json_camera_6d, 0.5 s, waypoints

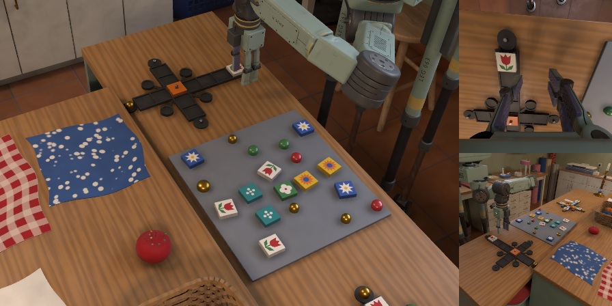R 34 -211 1572, -6 69 72, 56 62 -54, 48. Camera 1054, 5 -69 -73
{"arm": {"position": [0.034, -0.211, 1.572], "rotation": [0.825, -0.374, 0.423, 0.561, 0.623, -0.545], "gripper": 0.048}}

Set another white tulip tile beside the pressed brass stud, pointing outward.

{"arm": {"position": [0.074, -0.072, 1.437], "rotation": [0.686, -0.499, 0.530, 0.726, 0.520, -0.450], "gripper": 0.048}}
